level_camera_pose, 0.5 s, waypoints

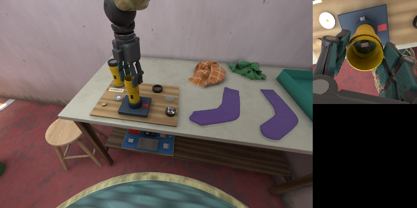R -103 299 437, -1 100 0, 79 1 -61, 57. Camera 485, 0 72 70, 100 0 0
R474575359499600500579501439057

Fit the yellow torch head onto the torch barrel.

R474575360499600500482500402052
